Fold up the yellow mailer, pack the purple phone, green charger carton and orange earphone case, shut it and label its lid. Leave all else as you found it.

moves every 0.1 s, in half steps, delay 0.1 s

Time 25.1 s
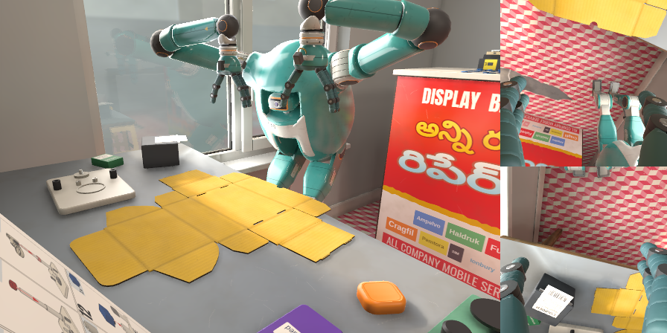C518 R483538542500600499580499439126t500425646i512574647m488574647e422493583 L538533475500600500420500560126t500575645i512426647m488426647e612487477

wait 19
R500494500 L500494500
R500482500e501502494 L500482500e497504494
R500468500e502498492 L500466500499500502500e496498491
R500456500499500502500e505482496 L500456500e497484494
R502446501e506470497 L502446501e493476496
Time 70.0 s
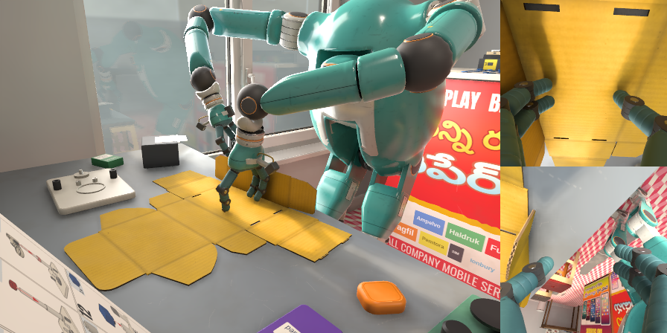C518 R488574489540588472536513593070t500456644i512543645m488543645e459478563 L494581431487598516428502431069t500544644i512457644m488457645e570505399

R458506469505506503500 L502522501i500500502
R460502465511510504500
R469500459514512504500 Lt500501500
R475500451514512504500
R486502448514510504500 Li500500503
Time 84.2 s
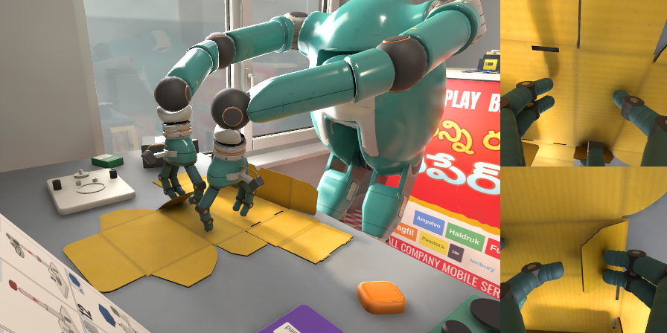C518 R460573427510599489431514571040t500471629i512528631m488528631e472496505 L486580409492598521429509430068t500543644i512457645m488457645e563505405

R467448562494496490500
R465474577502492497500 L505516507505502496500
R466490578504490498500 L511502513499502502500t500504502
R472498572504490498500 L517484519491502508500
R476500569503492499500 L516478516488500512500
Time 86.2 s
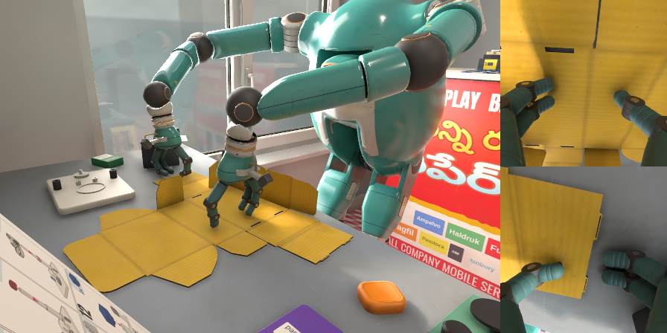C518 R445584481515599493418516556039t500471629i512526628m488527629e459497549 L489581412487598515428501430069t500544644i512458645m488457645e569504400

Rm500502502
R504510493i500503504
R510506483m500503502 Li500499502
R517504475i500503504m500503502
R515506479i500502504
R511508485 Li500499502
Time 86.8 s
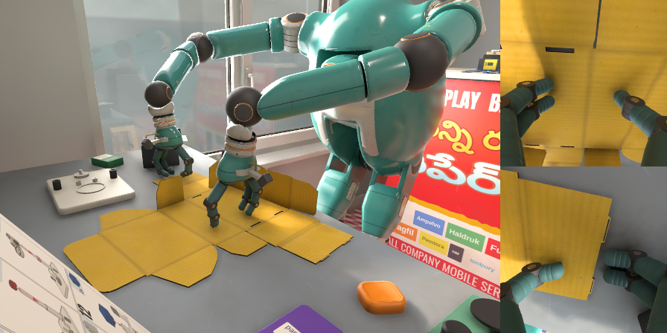C518 R447583478515599493418516556041t500471629i512529630m488529631e459497547 L489581412487598515428501430069t500544644i512457645m488457645e568504400

Rm500500501 Li500499502
hold
Rm500499500 Li500498502
hold
R506508494i500499503m500499500
R506504494e500496493
R505502496i500498502m500499499
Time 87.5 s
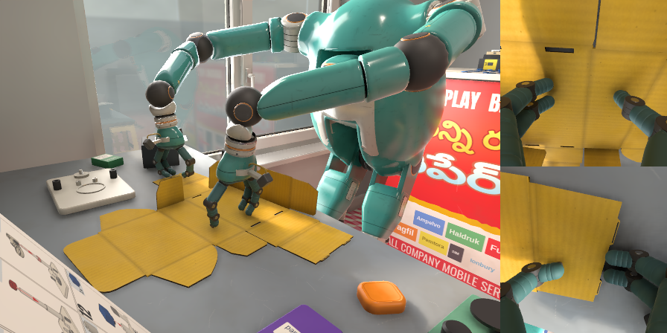C518 R448583477514599493419516556042t500471629i512531632m488529631e459496547 L489581412487598515428501430070t500544644i512457645m488457645e568504400

R505500496498498496500 Li500498502
R505498496497500498500i500496500
R505496496496500500500
R503494495494500503500i500494499
R505492496489502507500i500493498
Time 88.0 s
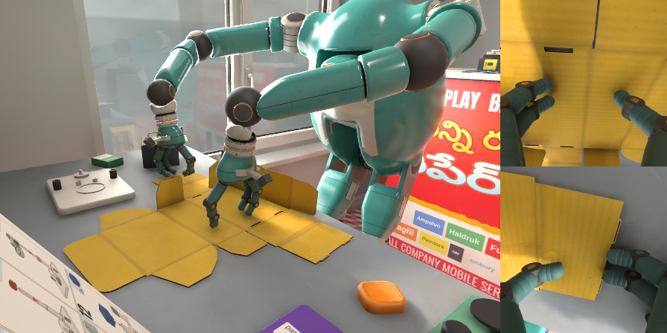C518 R448581477513599490418516556042t500471629i512532633m488528631e458495549 L489581412487598515428501430070t500544644i512457645m488457645e569504400

R506492494483502509500
R506492494483502509500i500492497
R506494494480504511500i500491496
R508494493475504515500i500490496
R510494490471504518500i500490496
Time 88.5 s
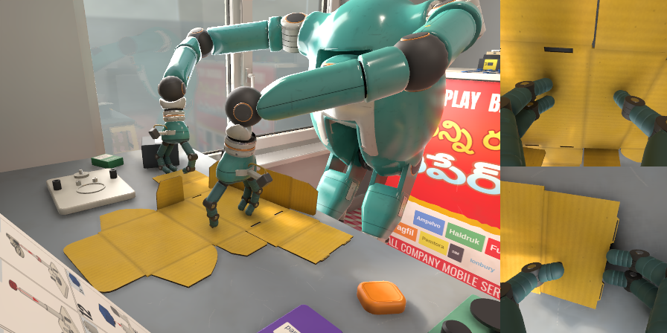C518 R448579477500596473419516556042t500471629i512531632m488528631e459492559 L489581412487598515428501430070t500544644i512457645m488457645e569504400

R512496488468506519500i500490495
R512498488468506519500i500489495
R513500486471510518500
R514502485475516515500i500489496
R512502484480520511500m500499500 L502522501
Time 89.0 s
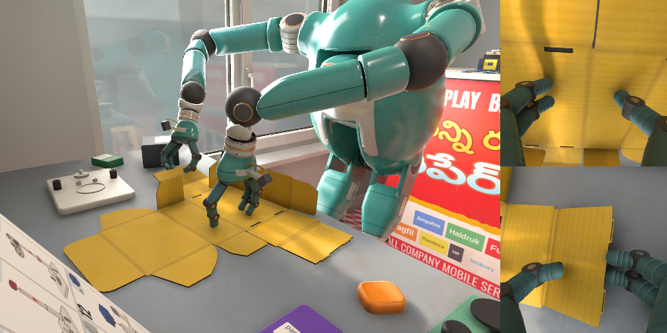C518 R448579476479585451422516561042t500471629i512531630m488529631e461495570 L489581412487598515428501430070t500544644i512457645m488457645e569504400

R510500483486526508500i500488496 Li500499502
R508500482493532505500i500487496
R507500481496534500500i500487497
R506500482497534498500i500487497e498526471
R505500484497534501500i500486497
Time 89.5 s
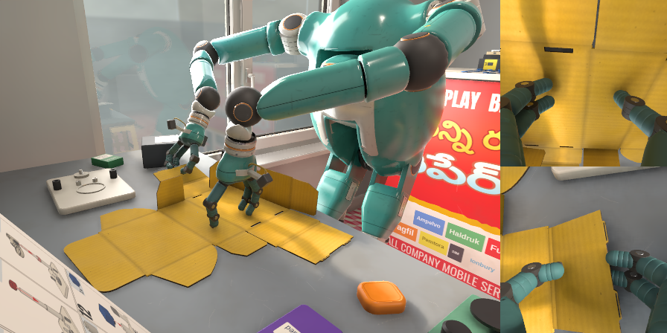C518 R447578474461581455443517580041t500471629i512530630m488528631e462503568 L489581412487598515428501430070t500544644i512457645m488457645e569504399

R503500483500536500500
R503502483498536499500i500487497
R503502483498536499500
R505502484498530499500
Li500500502
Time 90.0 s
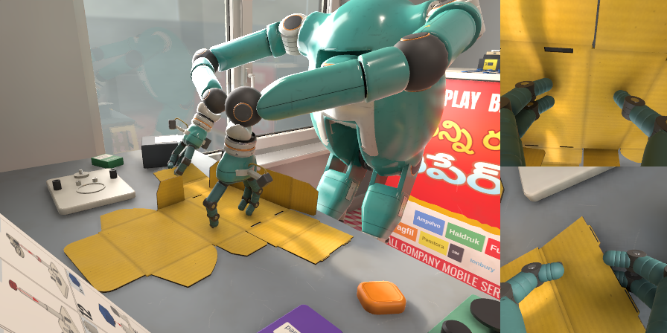C518 R446578473449580470472517594040t500471629i512528630m488529631e462510561 L489581412487598515428501430070t500544644i512457645m488457645e569504399

R510502487498504499500
R510502487
hold
R506502490501498491500i500489497m500498499
R498498492503498471500
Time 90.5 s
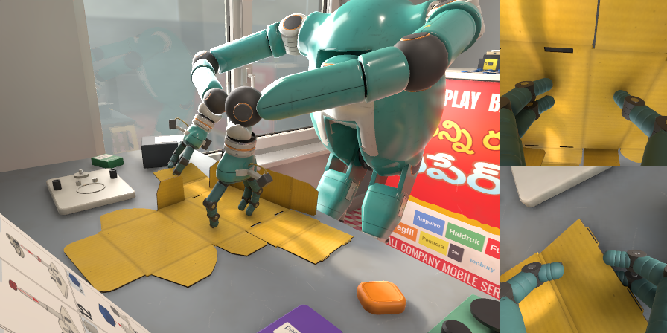C518 R445578473450582471474517595040t500471629i512527630m488529631e462510560 L489581412487598515428501430070t500544644i512457645m488457645e569504399

R493494492505496456500
R500484488504488449500i500491498
R509478489503478446500
R516474484500468449500i500495500
R523470481500460456500i500497501
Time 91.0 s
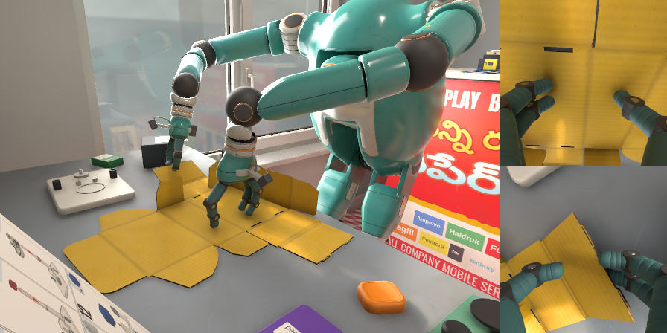C518 R447574472494595470468526591037t500471629i512522628m488528631e460502561 L489581412487598515428501430070t500544644i512457645m488457645e569504399

R526462478499450467500i500499501
R525456480499452478500i500502501m500501500
R526452478500466488500i500503501
R528452475500478496500i500503501
R530454471500482500500i500503501
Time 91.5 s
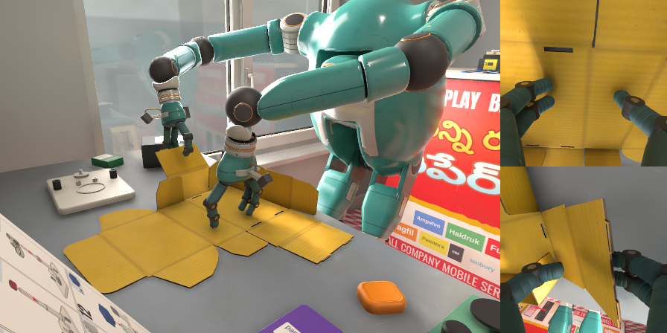C518 R455562467521594473443534575038t500471629i512525630m488528630e459499555 L489581412487598515428501430070t500544644i512457645m488457645e569504399

R532456468502484501500
R535462465502486501500i500502500
R537468461503490502500
R538474459504494505500
R540478456508498507500 Li500500503
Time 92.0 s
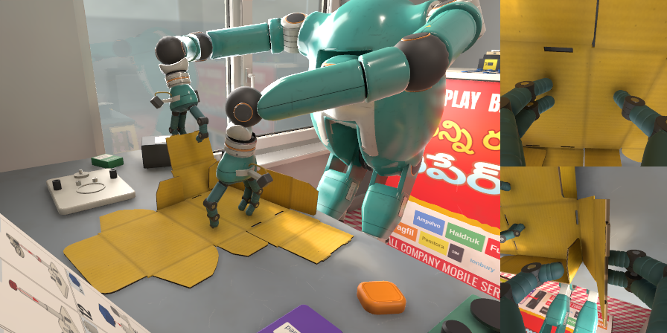C518 R466552457521595477434531568041t500471629i512528631m488529630e459496544 L489581412487598515428501430070t500544644i512457645m488457645e569504399

R542484452508500507500
R524494470
R481510517498500496500
R442524552493502492500
R426528563492508493500i500500499 Li500500502
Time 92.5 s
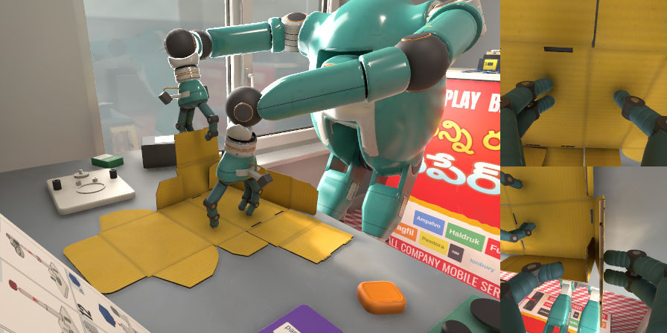C518 R466552457521595478434530569041t500471629i512528631m488528630e459496543 L489580412487598515428501430070t500544644i512457646m488457645e569504399

R425526561491510495500
R427524557488506497500
R425524561485500503500
R428520564481496505500e509496572
R430518565476492505500e512496572
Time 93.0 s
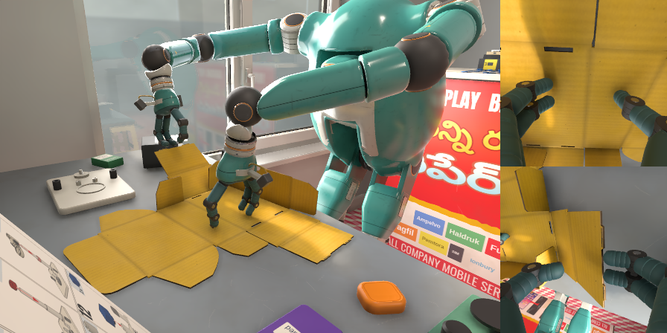C518 R446558473520592465436539566041t500471629i512528630m488528630e460497563 L489580412487598515428501430070t500544644i512457646m488457645e569504399

R430518565476492505500 Li500500501
R443518555482494503500
R468510528489496503500
hold
hold
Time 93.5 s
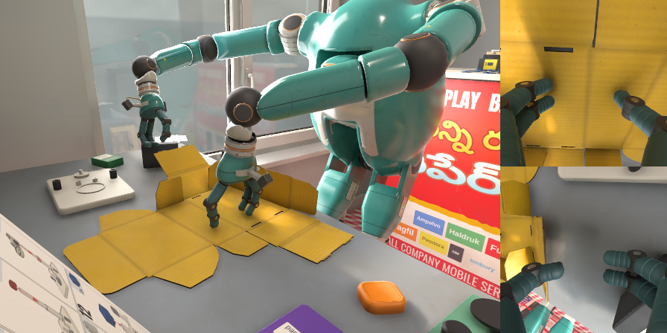C518 R434560484519586453432546557041t500471629i512528630m488528630e462498573 L489581412487598515428501430070t500544644i512457645m488457645e569504399

hold
hold
R515488470511522493500t500495503i500507505m500507505 L502504501496524507500t500495495i500507492m500506491
R532476440521544487500t500491509i500511513m500511513 L503488499492548509500t500490490i500512486m500512485
R538468427524554486500t500486514i500510512m500509512 L503474490491558511500t500488486i500511487m500511487
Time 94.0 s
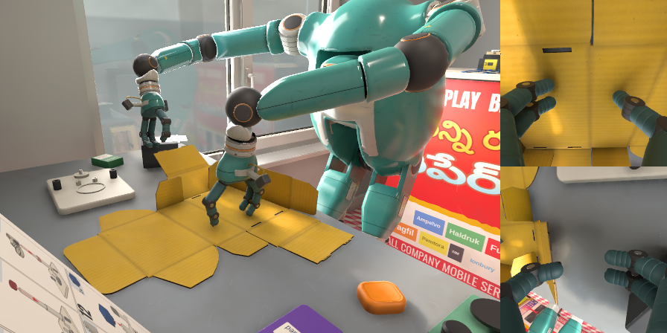C518 R437558478516589457445544571051t500466633i512535636m488535636e461496569 L489580412487598515417498444056t500539639i512465638m488465637e569504399

R537468432524554486500 L505470487494558510500t500491490i500503493m500503493
R538470434525554485500i500504504m500504504 L507476483495556509500t500495495i500503498m500503498
R537472432523554484500t500497502 L508482479493556508500t500498502i500500499m500503499
R537476429523554484500t500499501 L512486472494558506500t500501507i500505498m500509498
R536482431524554486500t500501500 L515492470494558506500t500505503i500502500m500501500
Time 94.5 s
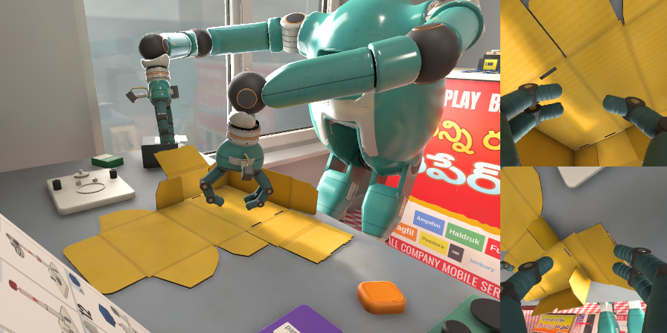C518 R448550459513595471494530595071t500454645i512543645m488543645e458493548 L492573407488598517401489496041t500530633i512471630m488473630e571500396

R537492432524554486500 L516496468496556507500t500501497i500502500m500501500
R537504432524554486500t500501499 L517500463494556506500t500493493i500506499m500504499
R537516432524554486500 L518500462494556506500t500501497i500501500m500499500
R537524432522554485500 L517500463494558506500t500499499i500498501m500497501
R538530434522554485500 L518500462493558508500t500501500i500497501
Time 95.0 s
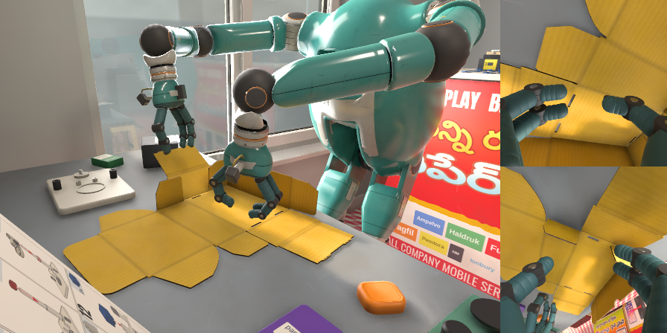C518 R458551441517598486545505589070t500456644i512543645m488543645e463493522 L496572397491598517414484548039t500530630i512474630m488474630e574500394

R535534439522552485500 L518498462493556508500
R529550450518540489500 L518498462494556506500
R521570464510526494500 L516506468494554506500
R511584481504514498500 L509534480498534503500
R503586495 L504560493499512502500
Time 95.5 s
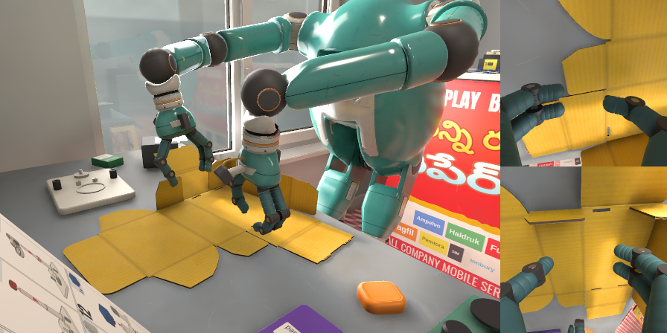C518 R465567429523597494571487570070t500456644i512543645m488543645e474501503 L500574388493598517446482582039t500529629i512472631m488472631e575501394

R498568499500500500500 L502556501
R498544499 L500536500
R500528500 L499526502
R501524503 L499522502
R501516503
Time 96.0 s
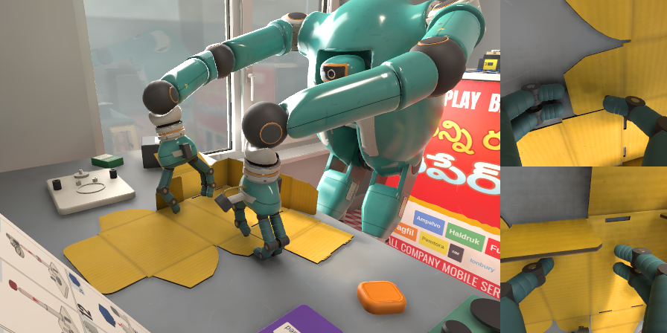C518 R465578428523597493571488570068t500457643i512543645m488543645e478506500 L500585388493598516447483583039t500529629i512473630m488472631e574506396

L500506500
Rt500498501
Li500499501
hold
Rt500497502 L494504503
